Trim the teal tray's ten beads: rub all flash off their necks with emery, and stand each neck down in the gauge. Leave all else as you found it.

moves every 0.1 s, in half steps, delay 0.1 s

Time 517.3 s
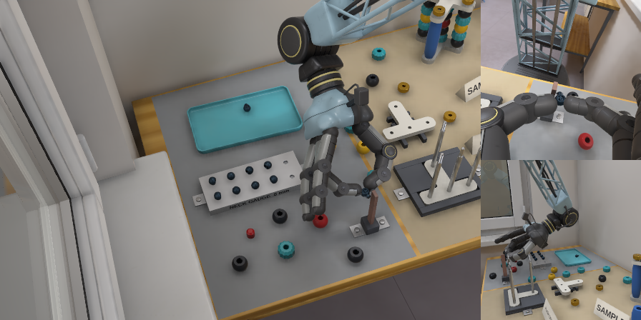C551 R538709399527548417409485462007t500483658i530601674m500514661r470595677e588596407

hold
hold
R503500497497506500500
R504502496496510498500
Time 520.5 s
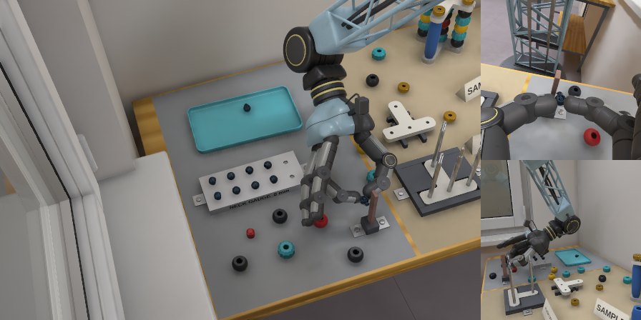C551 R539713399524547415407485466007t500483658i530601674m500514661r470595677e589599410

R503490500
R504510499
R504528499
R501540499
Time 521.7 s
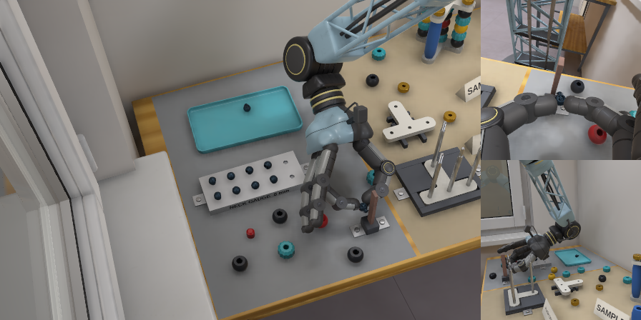C551 R539718399524547415407485466007t500483658i530601674m500514661r470595677e589602411

R500454500
R500466500
R499482501
R497490503
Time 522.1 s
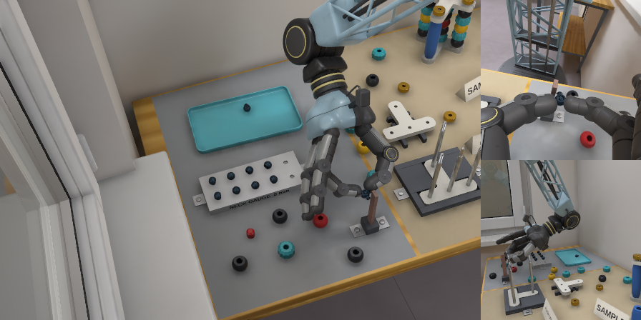C551 R539709399524547415407485466007t500483658i530601674m500514661r470595677e590597408

hold
hold
R500500500
hold
hold
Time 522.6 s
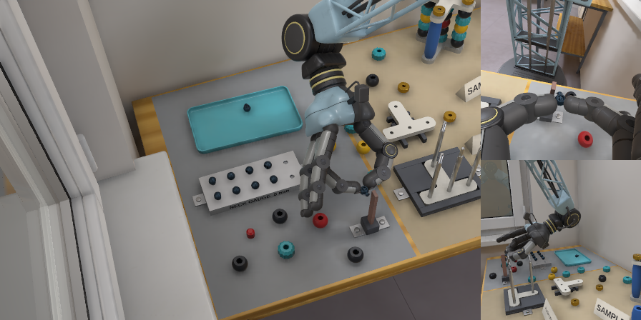C551 R538708399524547415407485466007t500483658i530601674m500514661r470595677e590597408

hold
R503500497
R506502495499500501500
R507508496
R506516497
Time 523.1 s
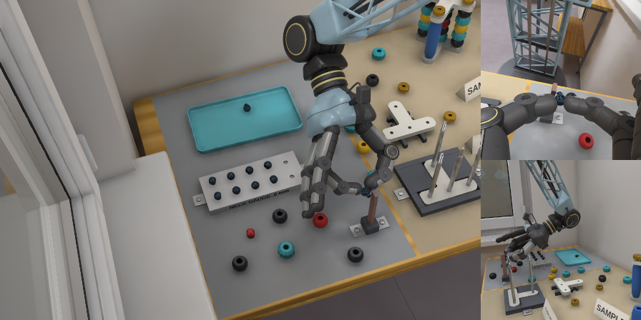C551 R539709399523546415407484466007t500483658i530601674m500514661r470595677e590597408

R504528499
R501538499
R501546499
R501544499
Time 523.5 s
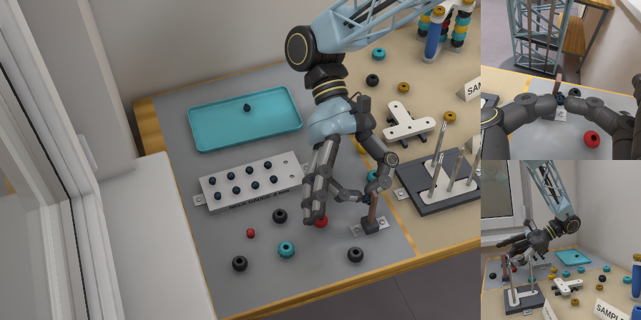C551 R539716399523546414407484466007t500483658i530601674m500514661r470595677e589602411

R500534500
R496522501
R496498501
R499476501
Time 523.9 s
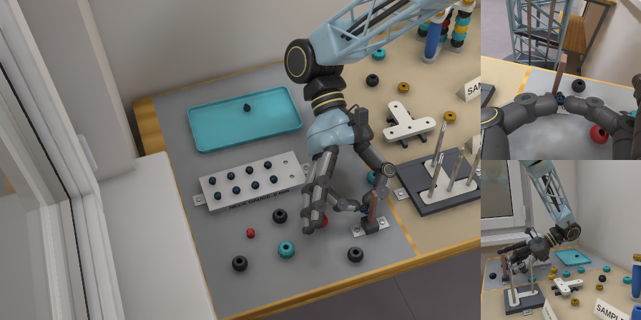C551 R539721399523546414407484466007t500483658i530601674m500514661r470595677e588606412

R500456500501500501500e501464483
R500446500
R501450499
R504464499
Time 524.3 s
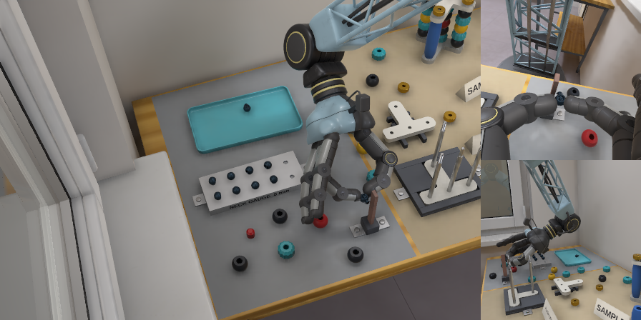C551 R539712399523547415408483466007t500483658i530601674m500514661r470595677e589599409

R504490499
R504510499
R503530500
R501540499
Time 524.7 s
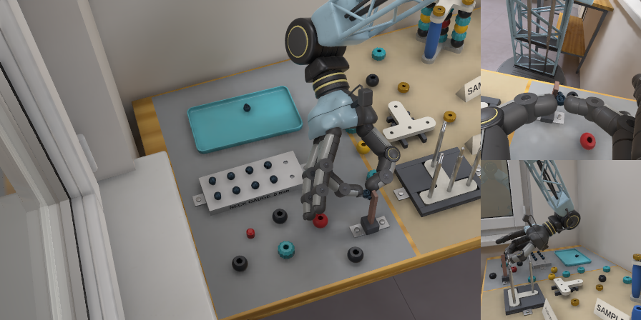C551 R539712399523547415408483466007t500483658i530601674m500514661r470595677e590598409

R501546499
R501544499
R500534500
R496522501
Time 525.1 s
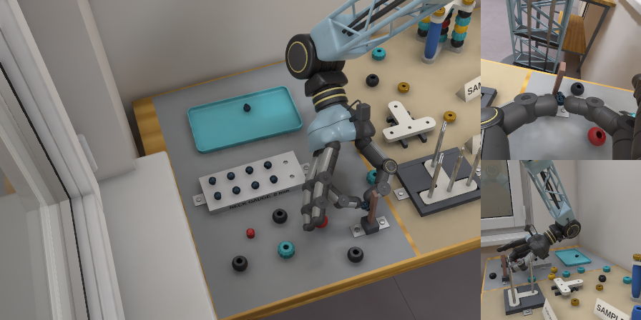C551 R539719399523546414407483466007t500483658i530601674m500514661r470595677e589603411

R496500501
R499476501
R500454500
R500446500
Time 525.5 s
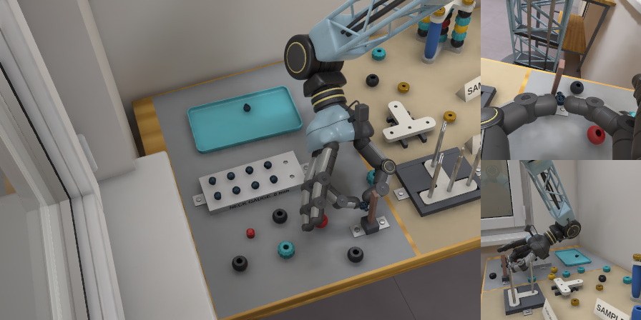C551 R539718399523547415407483466007t500483658i530601674m500514661r470595677e588604411

R501452499
R503464497
R504488499
R504510499
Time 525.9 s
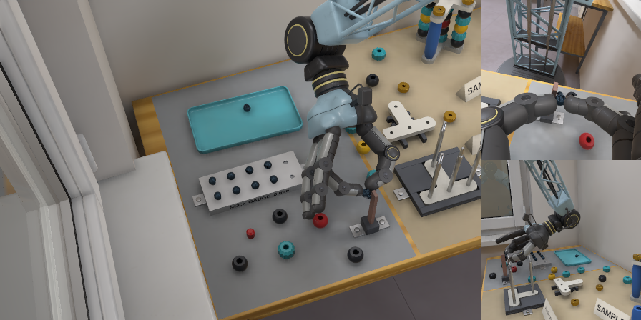C551 R539709399523547415408483466007t500483658i530601674m500514661r470595677e590596408

R503530500
R501540499
R501546499
R501544499
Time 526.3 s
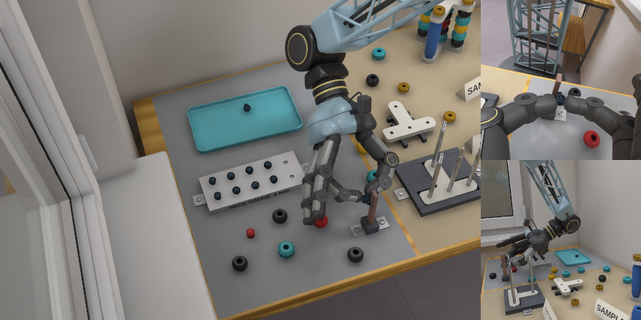C551 R539715399523547415408483466007t500483658i530601674m500514661r470595677e589600410

R500534500
R496522501
R496500501
R499476501
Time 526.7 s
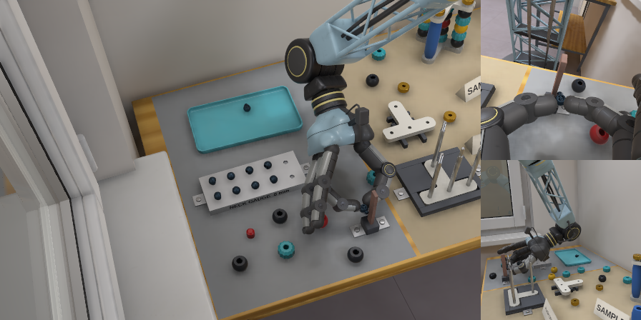C551 R539721399523546414407483466007t500483658i530601674m500514661r470595677e588605412

R500456500
R500446500
R500454500
R500466500
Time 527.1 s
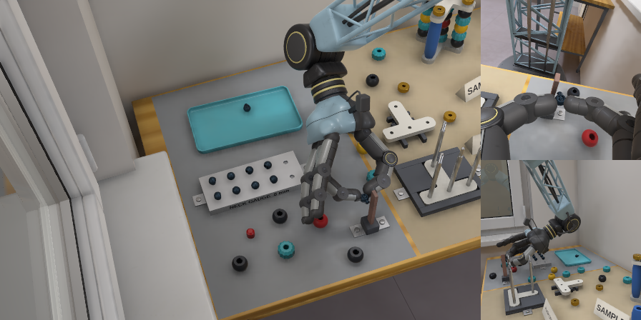C551 R539711399523547415408484466007t500483658i530601674m500514661r470595677e590598409

R499482501
R497490503
hold
hold
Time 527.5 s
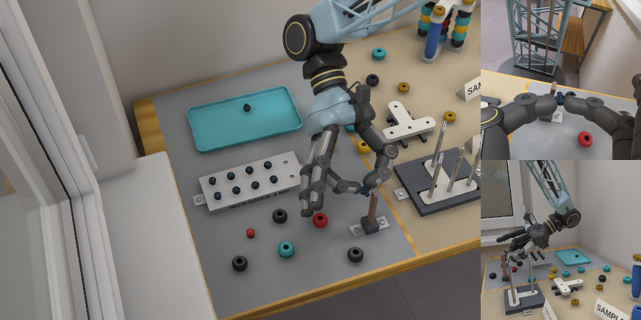C551 R538708399523547415407483466007t500483658i530601674m500514661r470595677e590597408

R500500500
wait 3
R498500507
R496502514501502499500
R506502513505514493500
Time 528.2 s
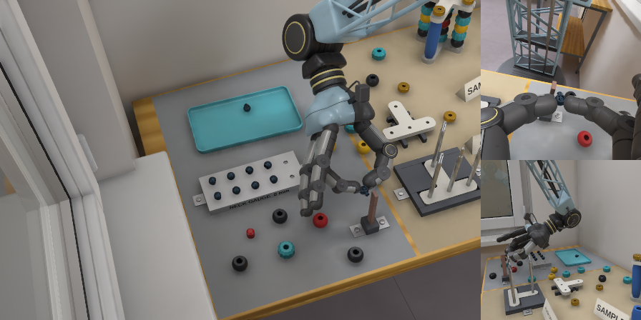C551 R538708400523547415407484466007t500483658i530601674m500514661r470595677e589597409

R519500509506530486500
R528498507508540482500
R527498506508540482500
R520498498505530488500
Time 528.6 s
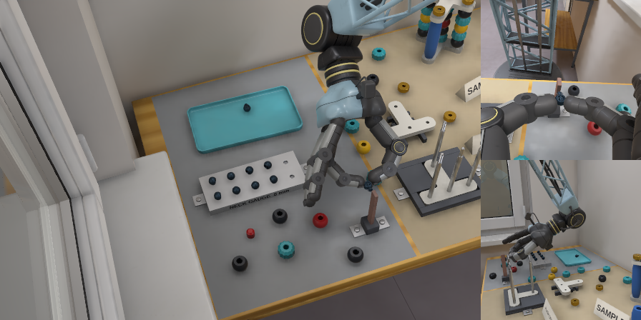C551 R541709402509549413401495487007t500483658i530601674m500514661r470595677e596592406

R512498489502516493500
R505498490502506496500
hold
hold
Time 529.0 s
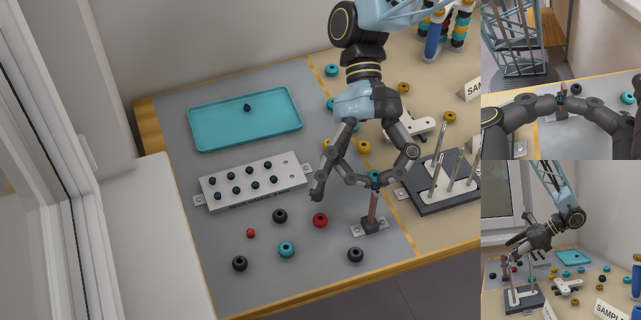C551 R543708401502551414400500498007t500483658i530601674m500514661r470595677e598589405

hold
hold
R500500497499502501500
R500502494
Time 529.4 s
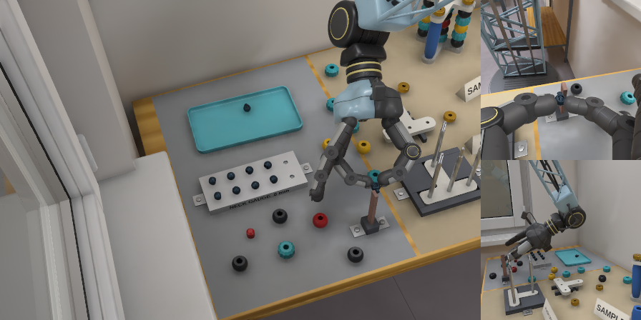C551 R543708401502550414400500498007t500483658i530601674m500514661r470595677e599589405

R500506492
R499510493
R499518496
R499526496
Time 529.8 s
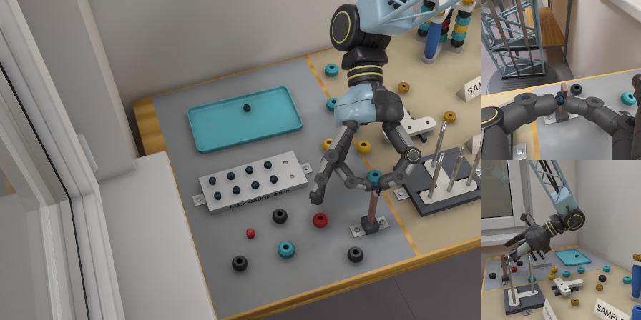C551 R543710400501550413400500499007t500483658i530601674m500514661r470595677e599589405

R497528497
R499528499
R500522500
R500514503
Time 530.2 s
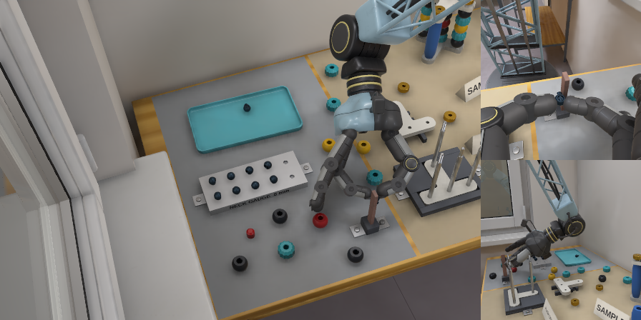C551 R544716400501550413400500499007t500483659i530601674m500513661r470595677e598594408

R500498503
R501484501
R501472501
R500466500
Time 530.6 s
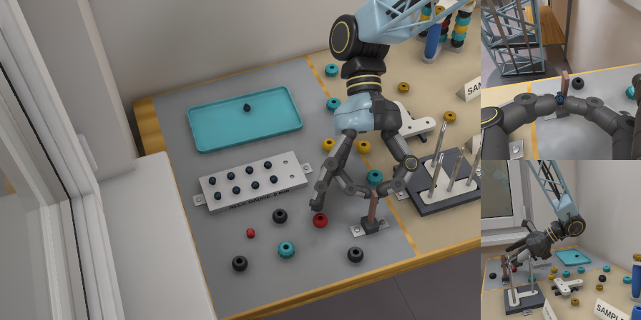C551 R544714400501550413400500499007t500483658i530601674m500513661r470595677e598594408

R499470499
R500478497
R500492497
R499506496
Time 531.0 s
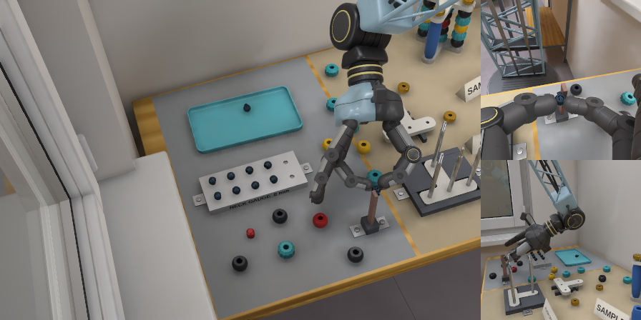C551 R543709400501550414400500499007t500483658i530601674m500513661r470595677e599589405

R499518496
R497526497
R497530497
R499528499
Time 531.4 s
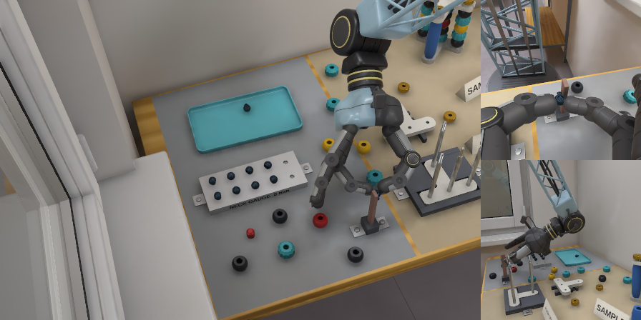C551 R543713400501550413400500499007t500483659i530601674m500513661r470595677e599591406

R500522500
R500514503
R501500504
R501486501
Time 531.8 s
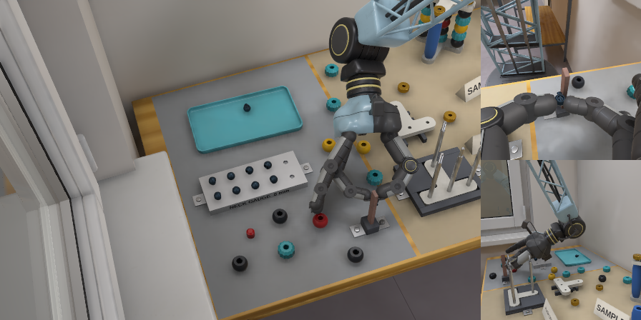C551 R543716400501550413400500499007t500483659i530601674m500513661r470595677e598595408

R500472500
R500466500
R501468499
R500478497
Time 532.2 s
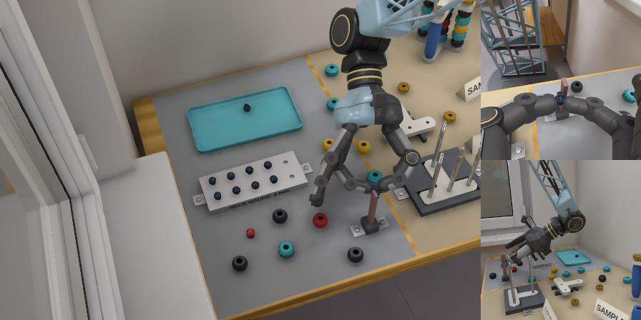C551 R544710400501550413400500499007t500483659i530601674m500513661r470595677e599590406

R499492496
R497506494
R497518497
R497526497
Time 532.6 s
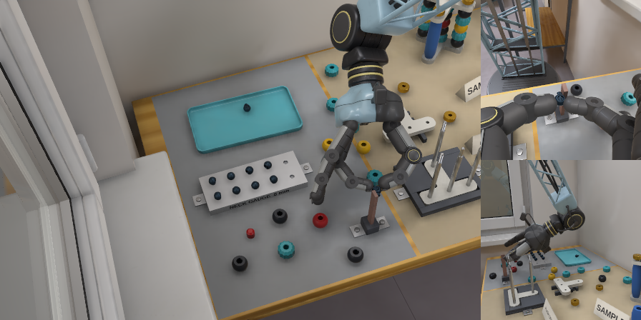C551 R544710400501550413400500499007t500483659i530601674m500513661r470595677e599589405

R497530497
R499528499
R500524500
R500516503
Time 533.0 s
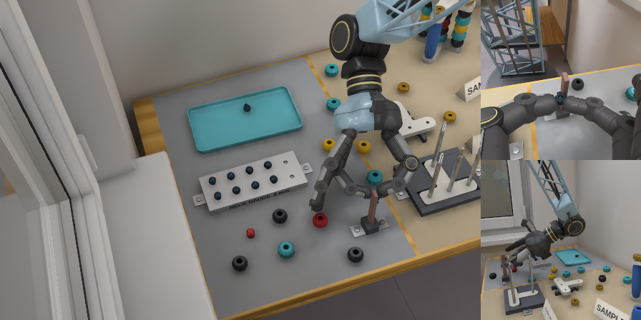C551 R543716400501550413400500499007t500483659i530601674m500513661r470595677e598594408

R501500504
R501484501
R501472499
R500466500
